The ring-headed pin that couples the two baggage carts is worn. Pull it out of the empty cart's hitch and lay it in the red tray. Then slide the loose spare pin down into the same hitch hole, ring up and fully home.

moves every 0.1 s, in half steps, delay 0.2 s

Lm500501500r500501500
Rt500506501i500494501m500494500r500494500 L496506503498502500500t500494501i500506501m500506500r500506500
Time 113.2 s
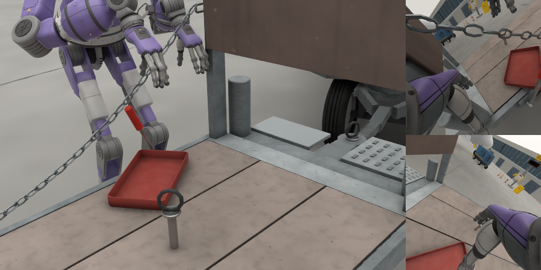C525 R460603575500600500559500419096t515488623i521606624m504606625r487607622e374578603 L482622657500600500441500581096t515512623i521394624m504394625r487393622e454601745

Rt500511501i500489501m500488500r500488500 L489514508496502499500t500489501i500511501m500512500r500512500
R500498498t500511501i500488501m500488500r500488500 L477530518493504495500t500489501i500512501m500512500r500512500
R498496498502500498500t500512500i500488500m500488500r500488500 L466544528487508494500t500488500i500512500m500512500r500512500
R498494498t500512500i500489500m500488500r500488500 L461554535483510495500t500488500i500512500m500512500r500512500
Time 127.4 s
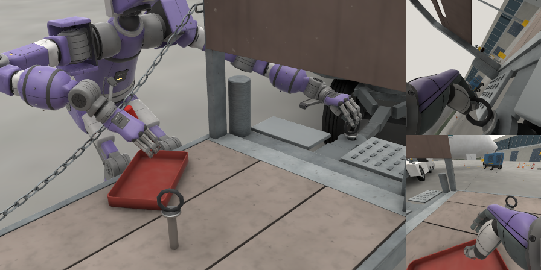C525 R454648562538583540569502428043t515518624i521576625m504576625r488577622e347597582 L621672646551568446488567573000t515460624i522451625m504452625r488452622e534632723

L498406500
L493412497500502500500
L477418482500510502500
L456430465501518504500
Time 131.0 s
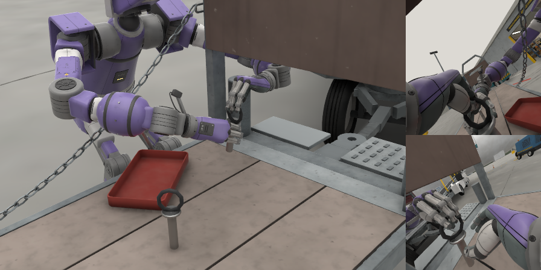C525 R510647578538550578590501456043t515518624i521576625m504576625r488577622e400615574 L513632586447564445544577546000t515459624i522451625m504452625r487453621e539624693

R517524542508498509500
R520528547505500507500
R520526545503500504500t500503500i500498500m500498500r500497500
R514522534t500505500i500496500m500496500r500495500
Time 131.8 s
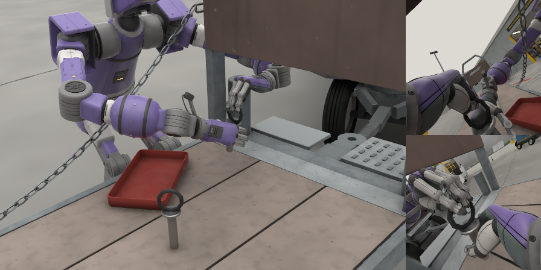C525 R516655592534548581590509457035t515522624i521572625m504572625r488573622e405618575 L513632586447564445544577546000t515459624i522451625m504452625r487453621e539624693

Rt500503500i500496500m500496500r500496500
Rt500502501r500495500
Rt499498502i500499501m500497501r500495500
Rt500502501i500497501m500496501r500494500
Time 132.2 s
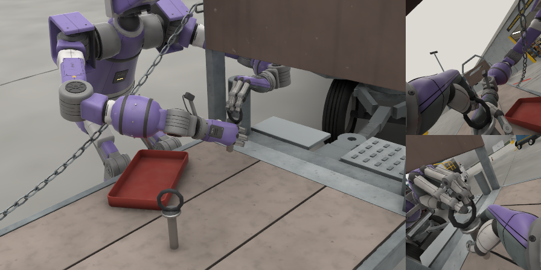C525 R516655592534548581590509457022t515531623i521566624m504568625r488568622e405618575 L513632586447564444544577546000t515459624i522451625m504452625r487453621e539624693

Rt500504500i500496500m500496500r500495500
Rt500505500i500495500m500495500r500494500 Lt503487495
Rt500505500i500494500m500495500r500494500
Rt500505500m500495500r500494500
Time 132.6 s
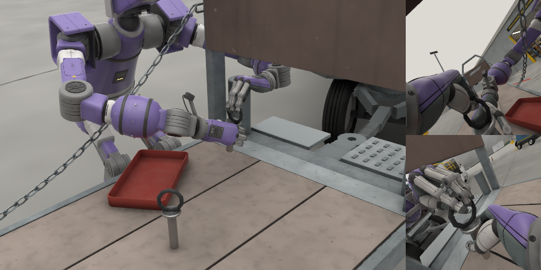C525 R516655592534548581590509457018t515531625i521564625m504564625r488562622e405618575 L513632586447564444544577546000t515459624i522451625m504452625r487453621e539624693

Rt500503500i500495500m500495500r500497500
Rt500500499i500494500m500495500r500500499
Rt500500499i500494500m500495500
Ri500494500m500495500
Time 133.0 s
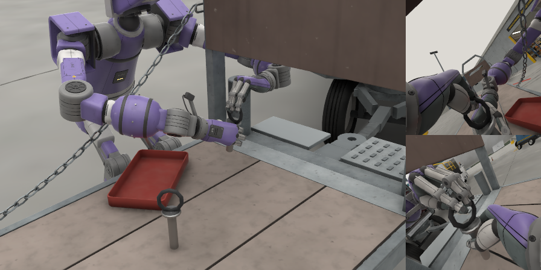C525 R516655592534548581590509457009t515534625i521557626m504558625r487558623e405618575 L513632586447564444544577546000t515459624i522451625m504452625r488453621e539624693

Rt500505499i500497499m500499499r500499500
Rt502520493i499489495m500496497r500498499
Rt504534484i498482490m500493495r501496498
Rt504534483i499482490m501491495r501494498
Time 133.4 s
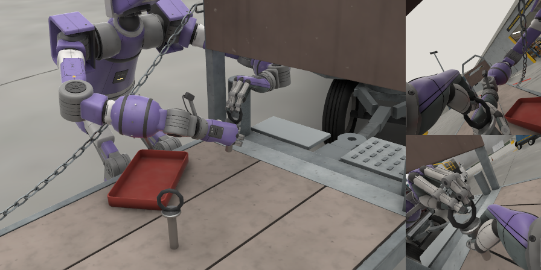C525 R516655592534548581590509457004t515534624i521552626m504553625r487558622e405618575 L513632586447564445544577546000t515459624i522451625m504452625r488453621e539624693

Rt502521491i498488494m500496498r501494498
Rt503518492m500498499
Ri500486494m500498499r500494497
Rt505518492i503485493r500499500
